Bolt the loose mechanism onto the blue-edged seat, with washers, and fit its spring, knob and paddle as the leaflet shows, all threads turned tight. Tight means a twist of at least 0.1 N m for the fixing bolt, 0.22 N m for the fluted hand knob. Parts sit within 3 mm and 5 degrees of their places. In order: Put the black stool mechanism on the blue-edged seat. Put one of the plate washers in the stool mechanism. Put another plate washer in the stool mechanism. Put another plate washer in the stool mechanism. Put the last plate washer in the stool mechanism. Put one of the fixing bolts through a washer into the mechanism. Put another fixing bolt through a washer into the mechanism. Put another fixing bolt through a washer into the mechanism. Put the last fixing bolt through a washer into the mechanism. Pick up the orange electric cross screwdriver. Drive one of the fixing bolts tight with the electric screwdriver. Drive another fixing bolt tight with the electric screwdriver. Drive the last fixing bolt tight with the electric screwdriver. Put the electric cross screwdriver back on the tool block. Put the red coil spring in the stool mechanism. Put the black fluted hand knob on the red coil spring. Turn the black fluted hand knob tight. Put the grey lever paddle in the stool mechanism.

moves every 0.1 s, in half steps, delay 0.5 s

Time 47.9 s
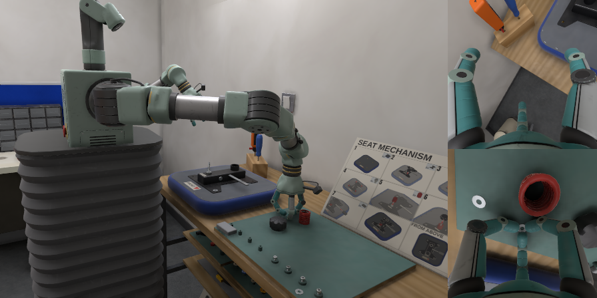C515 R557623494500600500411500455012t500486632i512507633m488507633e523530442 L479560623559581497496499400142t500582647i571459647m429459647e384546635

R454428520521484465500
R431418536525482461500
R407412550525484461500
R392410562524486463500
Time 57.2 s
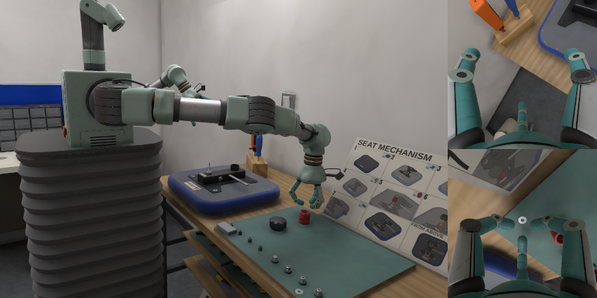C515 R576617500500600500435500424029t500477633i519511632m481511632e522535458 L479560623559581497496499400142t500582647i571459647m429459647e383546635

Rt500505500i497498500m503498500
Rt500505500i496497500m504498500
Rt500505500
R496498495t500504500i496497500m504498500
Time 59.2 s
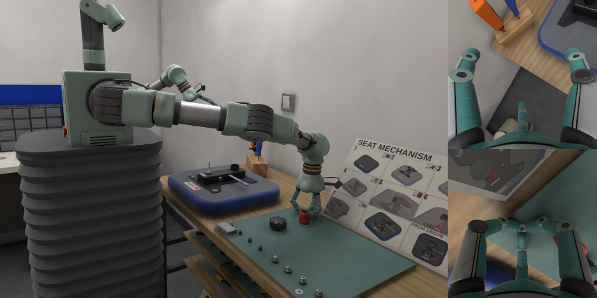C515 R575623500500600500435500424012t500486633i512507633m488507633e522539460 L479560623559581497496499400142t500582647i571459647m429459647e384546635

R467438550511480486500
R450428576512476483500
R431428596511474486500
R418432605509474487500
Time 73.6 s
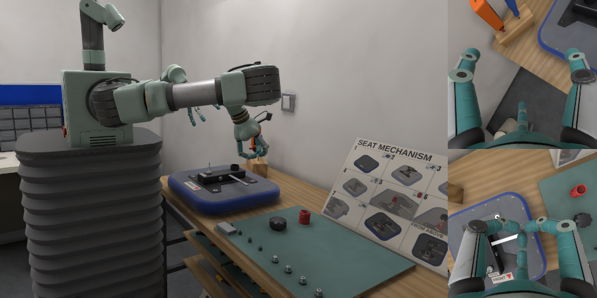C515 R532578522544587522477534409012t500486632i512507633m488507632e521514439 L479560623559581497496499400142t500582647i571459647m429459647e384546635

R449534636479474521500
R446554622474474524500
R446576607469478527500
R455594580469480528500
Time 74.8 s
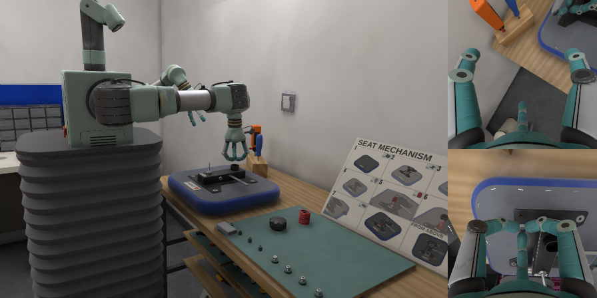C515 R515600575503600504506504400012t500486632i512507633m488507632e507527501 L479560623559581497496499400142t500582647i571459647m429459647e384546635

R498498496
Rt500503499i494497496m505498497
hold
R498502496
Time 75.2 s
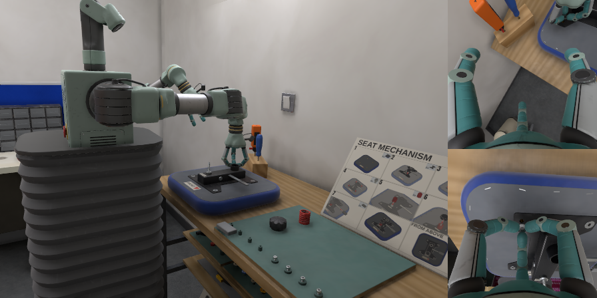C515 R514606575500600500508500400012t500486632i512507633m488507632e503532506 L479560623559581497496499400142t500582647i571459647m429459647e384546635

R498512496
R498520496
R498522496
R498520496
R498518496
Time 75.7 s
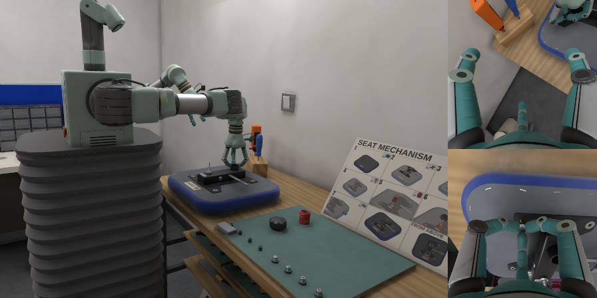C515 R514606576500600500508500400012t500486633i512507633m488507632e503532507 L479560623559581497496499400142t500582647i571459647m429459647e384546635

R498512496
R498506496
hold
hold
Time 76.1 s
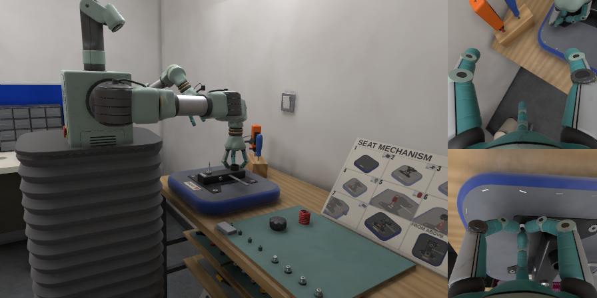C515 R514609576500600500508500400012t500486633i512507633m488507632e503534507 L479560623559581497496499400142t500582647i571459647m429459647e384546635

hold
hold
hold
R499498494
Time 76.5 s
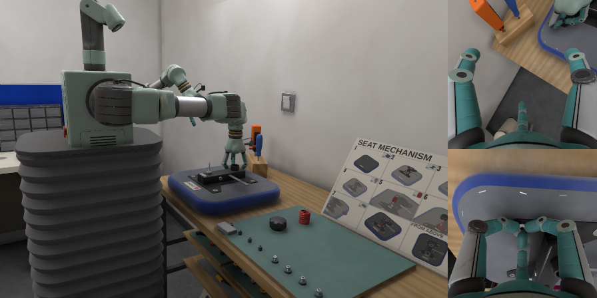C515 R514611576500600500508500400012t500486633i512507633m488507632e502535507 L479560623559581497496499400142t500582647i571459647m429459647e384546635

R498498492
R497496490
hold
R497496495
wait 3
Rt500502499i496499498m503499499
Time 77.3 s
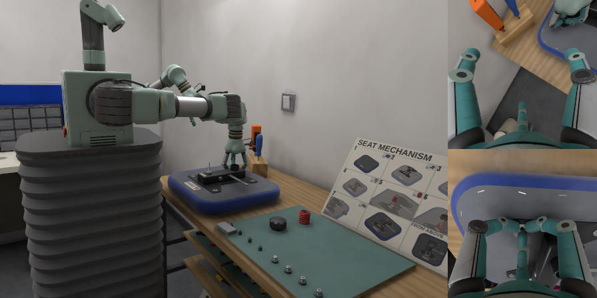C515 R514612575500600500508500400012t500486633i512507633m488507632e503536507 L479560623559581497496499400142t500582647i571459647m429459647e384546635

Rt500501500i499500500m501500500
Rt500499500i501501500m499501500
Rt500497500i503501500m498501500
Rt500495500i504502500m496502500
Rt500493500i506503500m494503500
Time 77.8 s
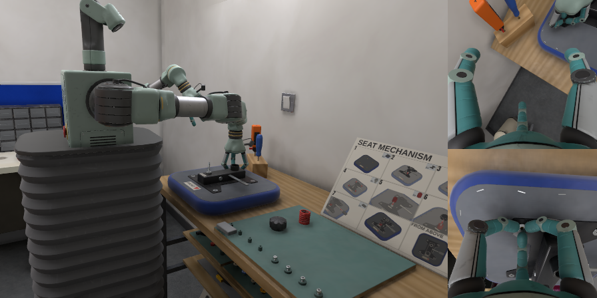C515 R514611575500600500508500400012t500486633i512507633m488507632e503535506 L479560623559581497496499400142t500582647i571459647m429459647e384546635

Rt500495500
Rm497502500
hold
hold
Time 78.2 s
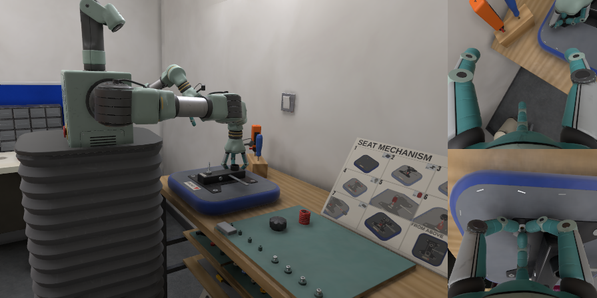C515 R514611575500600500508500400014t500485633i513507633m487508633e503535506 L479560623559581497496499400142t500582647i571459647m429459647e384546635

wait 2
R499466494504502498500
R498434492509502496500
R501394484519502489500
R504372471528502484500
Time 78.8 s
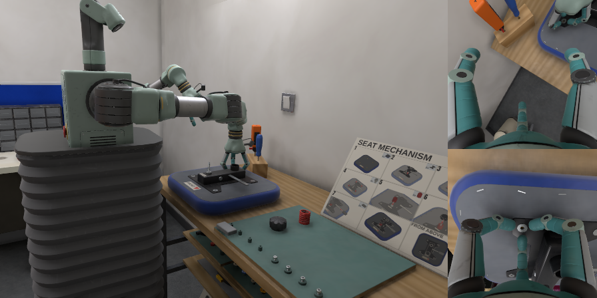C515 R514611575500600500508500400026t500479633i518510633m482510633e503535506 L479560623559581497496499400142t500582647i571459647m429459647e384546635

R508362449536502478500
R512362429541502475500e565428361
R518380404543502474500
R523400384541500475500
R528428366537500475500
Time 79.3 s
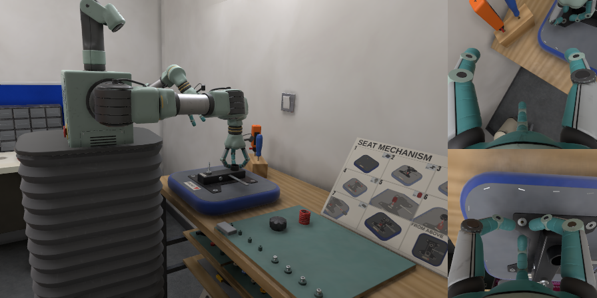C515 R514604575502600504508504400026t500479633i518510633m482510633e506531503 L479560623559581497496499400142t500582647i571459647m429459647e384546635

R529450354532500475500
R528470348525500479500
R528486344519498480500
R525498343510498479500
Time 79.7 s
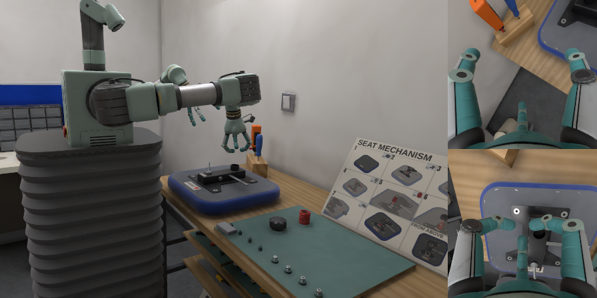C515 R516584567515596523508522403026t500479633i518510633m482510633e516518483 L479560623559581497496499400142t500582647i571459647m429459647e384546635

R523508344501498479500
R520518345489498481500
R516524347480498483500
R516528347471498487500
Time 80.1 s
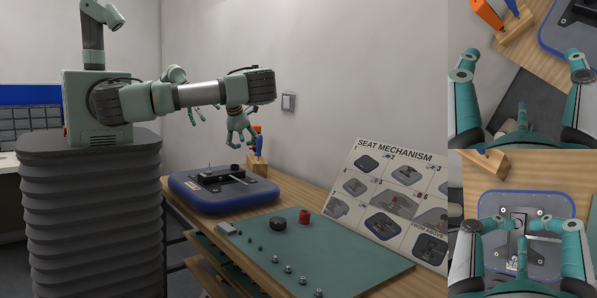C515 R522575547527587540512539409026t500479633i518510633m482510633e522516454 L479560623559581497496499400142t500582647i571459647m429459647e383546635

R517530349468500489500
R519530348466500494500e459492407
R520532350468500498500
R520534350470500503500
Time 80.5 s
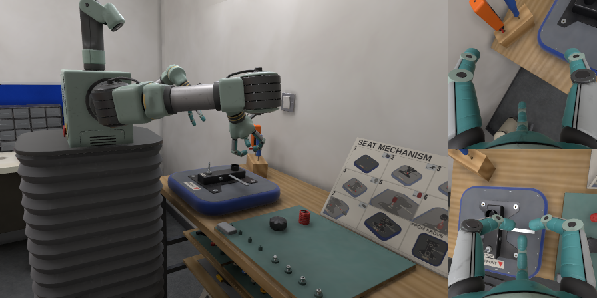C515 R526575523536582544517540410026t500479633i518510633m482510633e520517429 L479559623559581497496499400142t500582647i571459647m429459647e383546635

R518538351474500506500
R515542350477502511500
R515544350480502514500
R514548353484502517500
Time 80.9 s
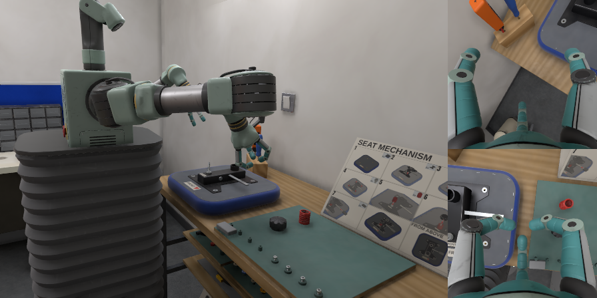C515 R529580500541586531520525405026t500479633i518510633m482511633e514517413 L479560623559581497496499400142t500582647i571459647m429459647e384546635

R513552353486500518500
R514554355488500521500
R512556356487500524500
R512558361487500529500
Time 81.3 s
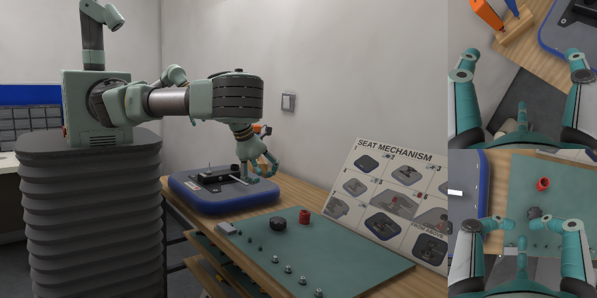C515 R532586477539590519520511403026t500479633i518510633m482511633e505519397 L479560623559581497496499400142t500582647i571459647m429459647e384546635

R511560368487500533500
R510558388486500540500
R509550413487502542500
R505534446489500532500
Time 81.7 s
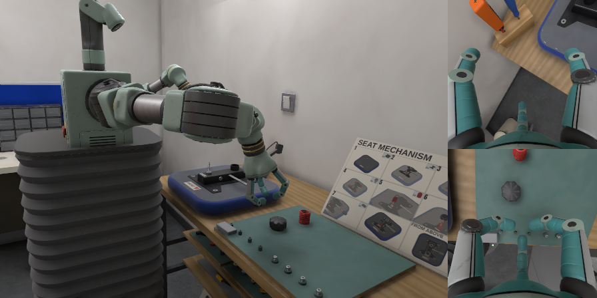C515 R535594454531595511519505402026t500479633i518510633m482511633e493525382 L479559623559581497496499400142t500582647i571459647m429459647e384546635

R502516472494500519500
R497504490
hold
hold
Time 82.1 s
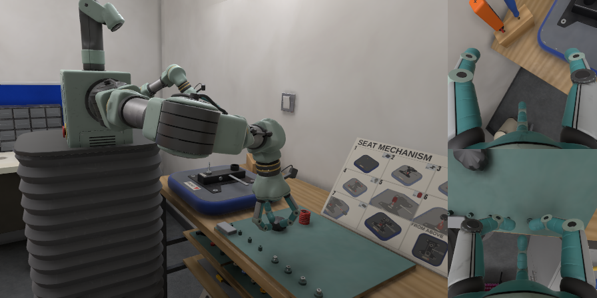C515 R536604433514599505518502402026t500479633i518510633m482511633e486529376 L479559623559581497496499400142t500582647i571459647m429459647e384546635

hold
hold
hold
R499498503
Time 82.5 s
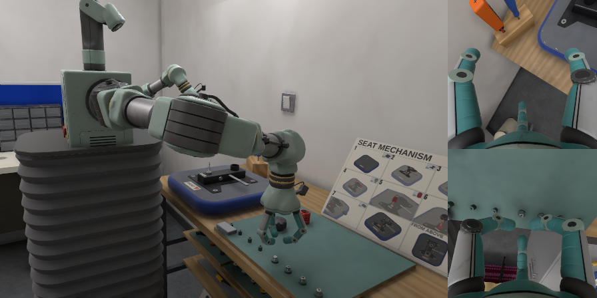C515 R537608427500600500518500402026t500479633i518510633m482511633e489529378 L479560623559581497496499400142t500582647i571459647m429459647e384546635

hold
R497498504
hold
hold
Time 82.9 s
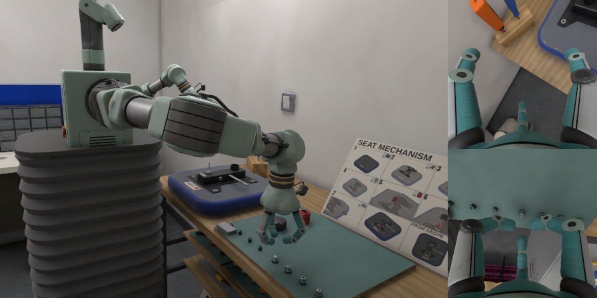C515 R537608426500600500518500402026t500479633i518510633m482511633e489529378 L479559623559581497496499400142t500582647i571459647m429459647e384546635

R498496501
hold
hold
Rt500498501i501501501m498501501
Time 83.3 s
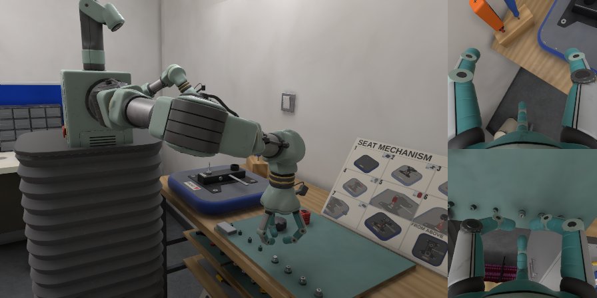C515 R537608427500600500518500402026t500479633i518510633m482511633e489529378 L479559623559581497496499400142t500582647i571459647m429459647e384546635

Rt500487509i511507509m488507509
Rt500468515i530518516m470518516
Rt500453514i543525514m457525514
Rt500456506i540523506m461523506
Rt500468498i528516498m472516498
Rt500484497
Rm494503498
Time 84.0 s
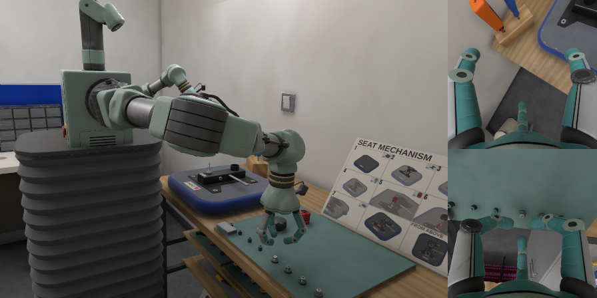C515 R537608427500600500518500402039t500472638i523513638m476514638e489529379 L479559623559581497496499400142t500582647i571459647m429459647e384546635

hold
Rt500508500i495497500m505497500
Rt500515500i490494500m510494500
Rt500513500i490494500m510494500
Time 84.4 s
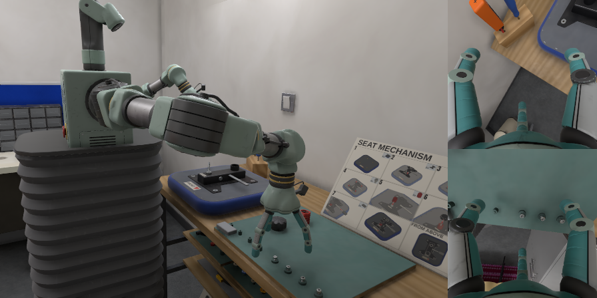C515 R537608427500600500518500402140t500422648i567539648m432539648e489529379 L479559623559581497496499400142t500582647i571459647m429459647e384546635

Rt500508499i491495499m509495499
Rt500505500i491495500m509495500
Rt500504500i490494500m510494500
Rt500505500i490494500m510494500
Rt500506500i490494500m510494500
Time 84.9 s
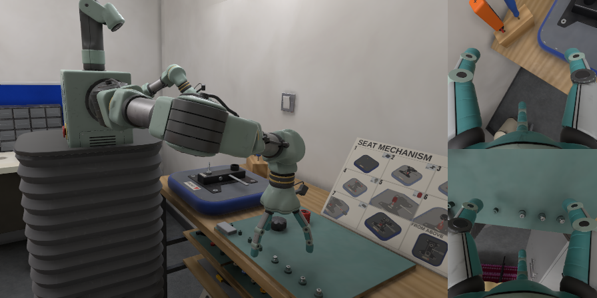C515 R537608427500600500518500402135t500426647i566538647m434538647e489529379 L479559623559581497496499400142t500582647i571459647m429459647e384546635

Rt500507500i490494500m510494500
Rt500508500i490494500m510494500
Rt500508500i490494500m510494500
Rt500508500i490494500m510494500
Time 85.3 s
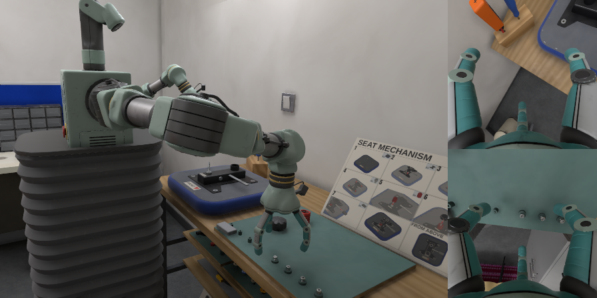C515 R537608427500600500518500402111t500435647i554531647m446531647e489529379 L479559623559581497496499400142t500582647i571459647m429459647e384546635

Rt500508500i490494500m511494500
Rt500510500i489494500m511494500
Rt500512500i489494500m511494500
Rt500512500i489494500m511494500
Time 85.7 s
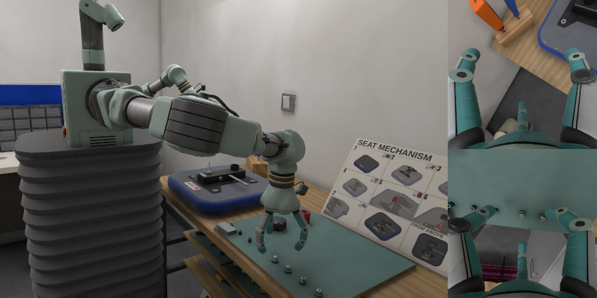C515 R537608427500600500518500402087t500443647i542524647m457524647e489529379 L479559623559581497496499400142t500582647i571459647m429459647e384546635

Rt500512500i489494500m511494500
Rt500512500i495497500m505497500
Rt500513500i495497500m505497500
Rt500513500
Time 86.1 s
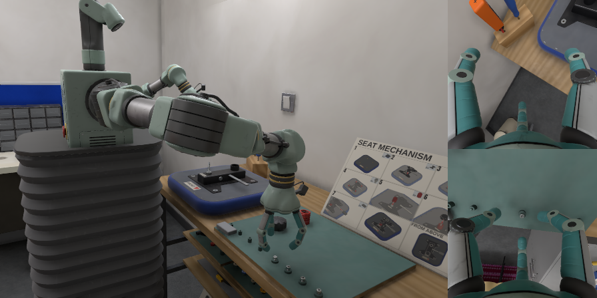C515 R537608427500600500518500402063t500453647i531518647m469518647e489529379 L479559623559581497496499400142t500582647i571459647m429459647e384546635

Rt500505498i491495497m509495497
Rt500500499i499499500m501499500
Rt500502500
hold
